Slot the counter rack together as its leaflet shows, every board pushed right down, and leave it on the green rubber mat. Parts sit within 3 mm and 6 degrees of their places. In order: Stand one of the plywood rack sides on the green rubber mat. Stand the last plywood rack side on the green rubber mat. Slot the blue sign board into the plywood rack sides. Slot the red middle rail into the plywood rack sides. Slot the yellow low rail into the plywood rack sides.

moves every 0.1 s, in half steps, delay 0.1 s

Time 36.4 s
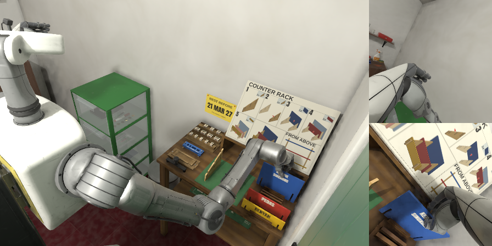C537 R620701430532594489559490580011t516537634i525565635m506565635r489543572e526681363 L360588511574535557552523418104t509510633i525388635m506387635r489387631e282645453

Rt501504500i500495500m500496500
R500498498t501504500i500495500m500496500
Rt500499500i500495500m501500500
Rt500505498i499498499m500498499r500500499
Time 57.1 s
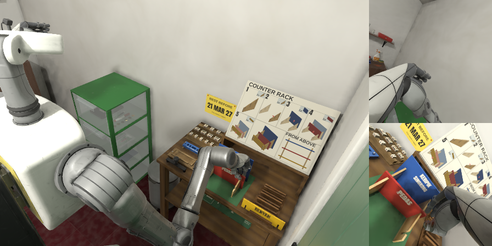C537 R575706427532594491557488581017t516534634i526567635m506567635r489543571e502701349 L360588511574535557552523418104t509510633i525388635m506387635r489387631e282645453

R554512410502502502500
R554520412502502500500
R552528414502502500500
R546530422502502500500
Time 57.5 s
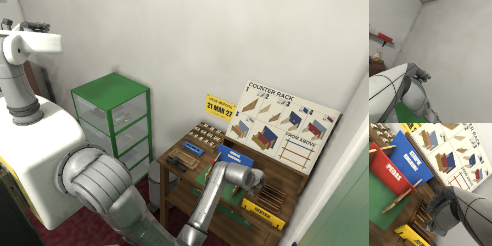C537 R587710409532595492558487580017t516534634i526567635m506567635r489543571e505700335 L360588511574535557552523418104t509510633i525388635m506387635r489387631e282645453

R540526434502502500500
R528520452502502500500
R516510472
R506504486
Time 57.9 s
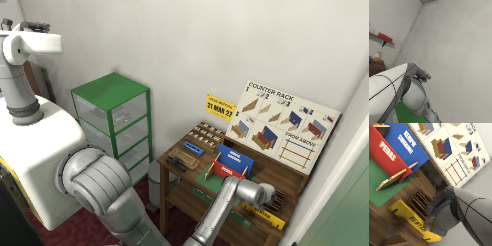C537 R595715396531595493559486579017t516534634i526567635m506567635r489543571e505699325 L360588511574535557552523418104t509510633i525388635m506387635r489387631e282645453

hold
hold
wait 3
R500498500
hold
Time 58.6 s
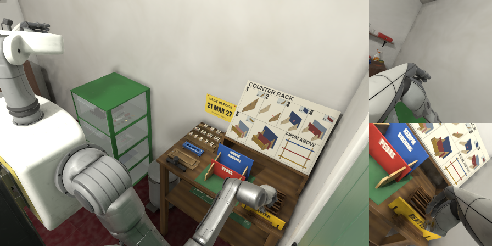C537 R595715396531595493559486579017t516534634i526567635m506567635r489543571e505698324 L360588511574535557552523418104t509510633i525388635m506387635r489387631e282645453

hold
R498504498t500499500
R498522498t500503500i500496500m500497500
R500542498t501504500i500495500m500496500
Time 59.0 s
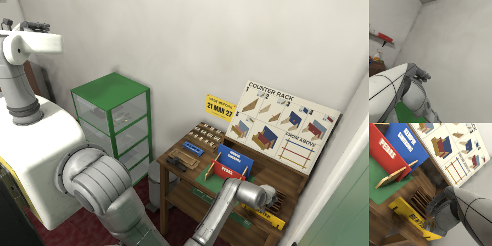C537 R595716396531595493559486579017t516534634i526567635m506567635r489543571e505698324 L360588511574535557552523418104t509510633i525388635m506387635r489387631e282645453

R500544498i500495500m500496500
R498534498t501503500i500495500m500495500
R498518498t500503500i500495500m500495500
R500506498t500503500i500495500m500495500
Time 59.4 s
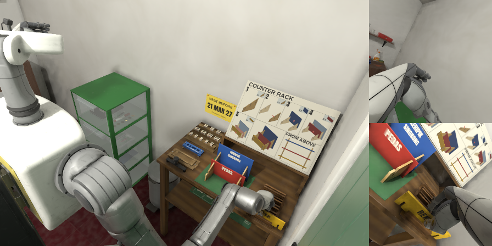C537 R595725396531595493559486579006t517538634i526560636m506561635r489543571e502700324 L360588511574535557552523418104t509510633i525388635m506387635r489387631e282645453

R500500498t500503501i500495500m500495500
Rt500502499i499498499m500499499
Rt501510497i498496498m500497498r500500498
Rt502516493i498493496m500494496r500500497
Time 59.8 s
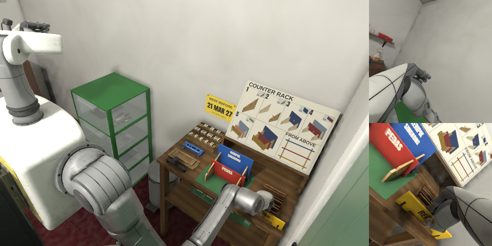C537 R595725396531595493559486579003t517539635i526558636m506559635r489543571e501700324 L360588511574535557552523418104t509510633i525388635m506387635r489387631e282645453

Rt502517494i498492497r500500497
Rt501516494i498491497m499492496r500500497
Rt501516495r500500497
Rt501516495r500500497
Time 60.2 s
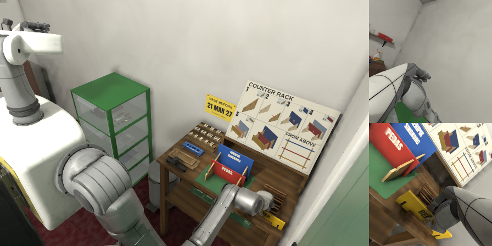C537 R595725396531595493559486579001t517541634i526557636m507558635r489544567e501700324 L360588511574535557552523418104t509510633i525388635m506387635r489387631e282645453

Rt501516495r500501497
Rt501516494r500501497
R500496498t501516494m500493497r500501497
R500482498t501516494
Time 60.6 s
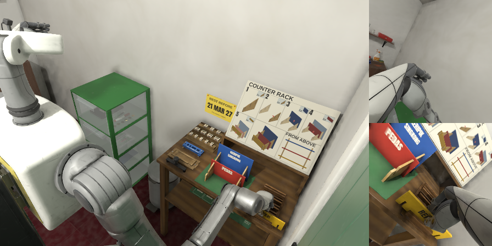C537 R595725396531595493559486579001t517540634i526557636m506558635r489545563e501700324 L360588511574535557552523418104t509510633i525388635m506387635r489387631e282645453

R498464500t501516494r500501498
R494442504t501516494
R486430512t501516494r500502499
R472434526t501516494
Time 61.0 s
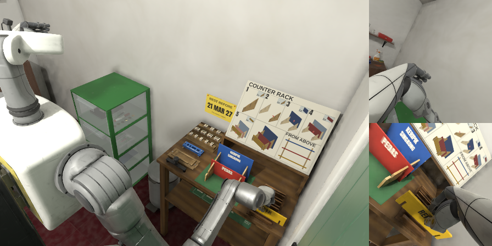C537 R594716397532595493559486579001t517541634i526557636m507558635r489546560e503699324 L360588511574535557552523418104t509510633i525388635m506387635r489387631e282645453

R456446542498500502500t501516494
R442466556t501516494
R432484566498500502500t501516494
R428494568498500502500t501516494
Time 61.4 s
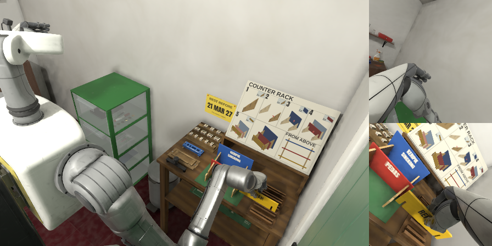C537 R584706407531595492559487579001t517541634i526557636m507558635r489547560e505699330 L360588511574535557552523418104t509510633i525388635m506387635r489387631e282645453

R428498570498500502500t501516494
R428500570498500502500t501516494
R428500568498500502500t501516494
R432504564498500502500t501516494
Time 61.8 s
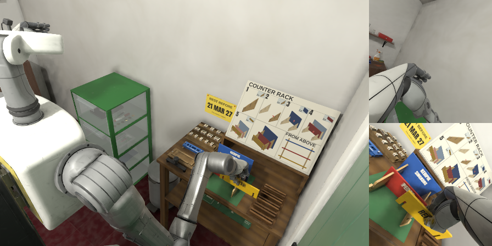C537 R568706422530595491560489579001t517541634i526557636m507558635r489547560e499702341 L360588511574535557552523418104t509510633i525388635m506387635r489387631e282645453

R440506558498500502500t501516494
R454510544t501516494
R468512528t501516494
R482512516t501516494
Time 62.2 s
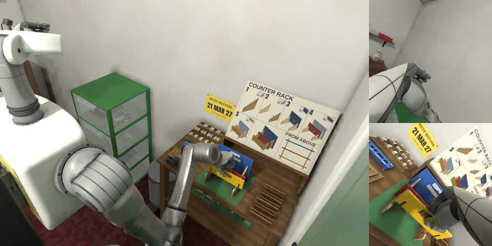C537 R556708434529595489560490579001t517541634i526557636m507558635r489547560e494704351 L360588511574535557552523418104t509510633i525388635m506387635r489387631e282645453

R492510506t501516494
Rt501516494
Rt501516494
Rt501516494
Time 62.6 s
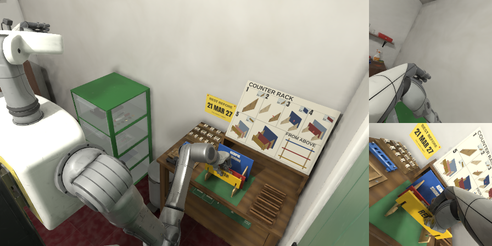C537 R555710436529595490560490580001t517541634i526557636m507558635r489547560e492705352 L360588511574535557552523418104t509510633i525388635m506387635r489387631e282645453

Rt500516494
Rt500516494
Rt500516494
Rt500516494
R502500496t500516494
Rt500516494
Rt500516494
Rt500516494
Rt500516494
Rt500516494
R500504496502500500500t500516494
R500508496504498500500t500516494
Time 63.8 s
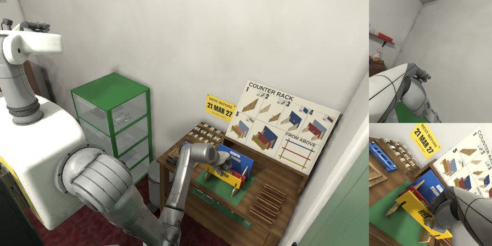C537 R555710435529595490560490580001t517541634i526557636m507558635r489547560e492705352 L360588511574535557552523418104t509510633i525388635m506387635r489387631e282645453

R500512498t500516494
R500516498t500516494
R500522498t500516494
R500524498t500516494
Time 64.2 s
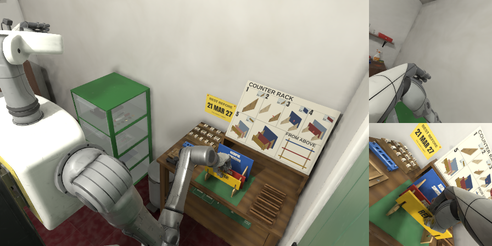C537 R555713435529595491559489580001t517541634i526557636m507558635r489547560e490705351 L360588511574535557552523418104t509510633i525388635m506387635r489387631e282645453

R500524496t500516494
R500522496t500516494
R500518498t500516494
R500512498t500516494
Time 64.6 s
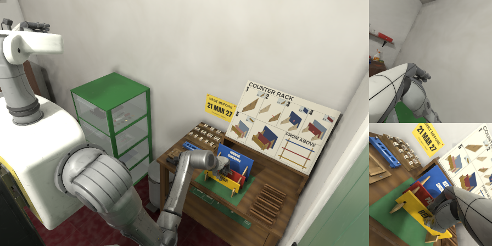C537 R555718435529595491559489580001t517541634i526557636m507558635r489547560e489706349 L360588511574535557552523418104t509510633i525388635m506387635r489387631e282645453

R500508498t500516494
R502506498t500516494
Rt500516494
Rt500516494
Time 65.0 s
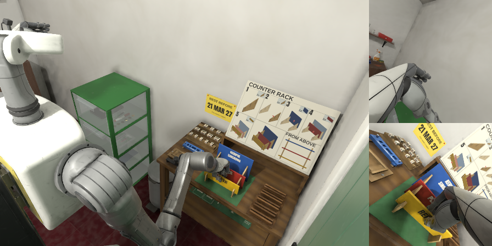C537 R555721436529595491559489580001t517541634i526557636m507558635r489547560e488706348 L360588511574535557552523418104t509510633i525388635m506387635r489387631e282645453

Rt500516494
Rt500516494
R500502498t500516494
R500510498t500516494
R498516498t500516494
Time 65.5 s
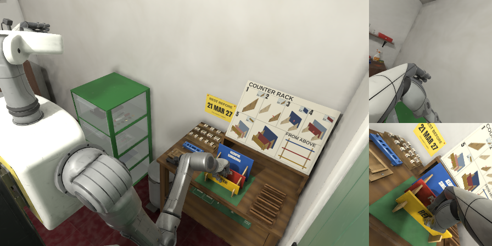C537 R555721436529595491559489580001t517541634i526557636m507558635r489547560e488706348 L360588511574535557552523418104t509510633i525388635m506387635r489387631e282645453

R498520498t500516494e504500488
R500518498t500516494e508500486
R500514496t500516494e504500492
R500508498t500516494
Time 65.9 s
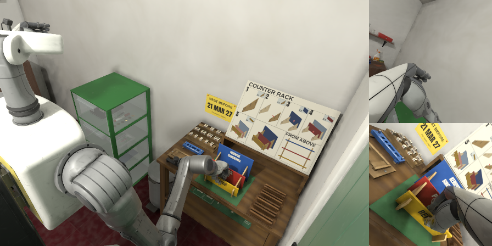C537 R555725436529595491559489580001t517541634i526557636m507558635r489547560e488707346 L360588511574535557552523418104t509510633i525388635m506387635r489387631e282645454

Rt500516494
Rt500516494i498492497
Rt500516494
Rt500516494
Rt500508497i499496498m500497498
R500500498t500501500i499500500m500499500
Rt500499500i500501500m500501500
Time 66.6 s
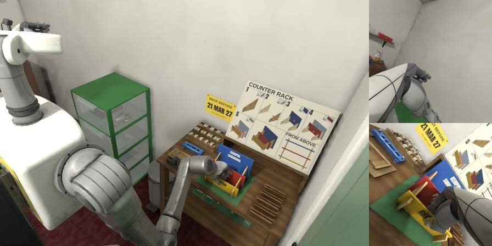C537 R555726436529595491559489580001t517540634i526557636m507558635r489547560e488707346 L360588511574535557552523418104t509510633i525388635m506387635r489387631e282645454

Ri500501500
Ri500501500m500501500
R500498496t500499500i500501500m500502500
Rt499496500i500504500m500505500
Rm500504500
R500488498t500498500i500504500m500503500r500499503
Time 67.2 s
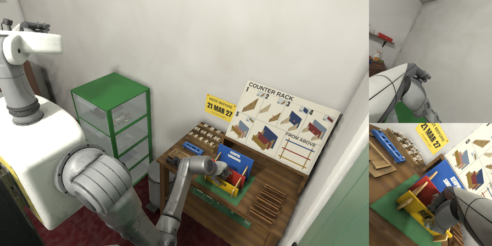C537 R555726436529595491559489580007t516537634i526560636m507562635r489547560e488707346 L360588511574535557552523418104t509510633i525388635m506387635r489387631e282645454

R500466498i500503500r500499505
R498442492t500501500m500501500r500499506
R492422484r500499506
R482412472r500499505
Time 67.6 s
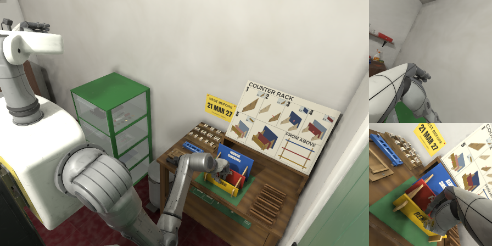C537 R554719435529595492559489580013t516535634i526565636m507565635r489546565e490706347 L360588511574535557552523418104t509510633i525388635m506387635r489387631e282645454

R472408460r500498504
R468416452
R468430452
R476454464r500500501
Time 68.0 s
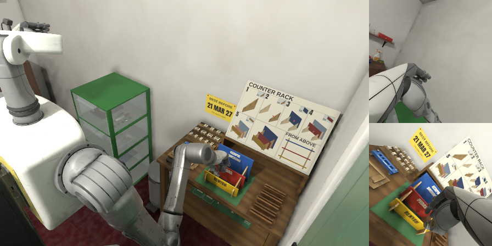C537 R549700428530595492559488580013t516536634i526565636m507565635r489544571e492705347 L360588511574535557552523418104t509510633i525388635m506387635r489387631e282645454

R488480482
hold
hold
hold
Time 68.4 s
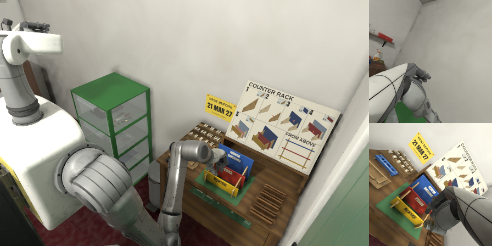C537 R546695424529595492559489580013t516536634i526565636m507565635r489544571e492705347 L360588511574535557552523418104t509510633i525388635m506387635r489387631e282645454

R500498498
hold
hold
hold
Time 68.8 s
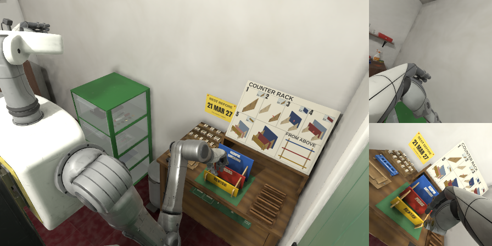C537 R546694424529595491559489580013t516536634i526565636m507565635r489544571e492705348 L360588511574535557552523418104t509510633i525388635m506387635r489387631e282645454

hold
hold
hold
hold
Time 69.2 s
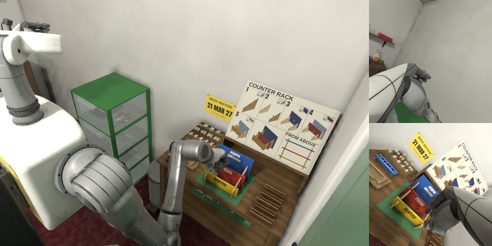C537 R546694424529595491559489580013t516536634i526565636m507565635r489544571e492705348 L360588511574535557552523418104t509510633i525388635m506387635r489387631e282645454

hold
hold
hold
hold
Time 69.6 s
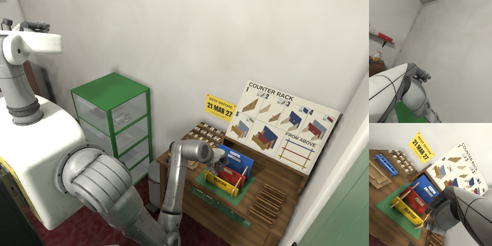C537 R546694424529595491559489580013t516536634i526565636m507565635r489544571e492705348 L360588511574535557552523418104t509510633i525388635m506387635r489387631e282645454

done
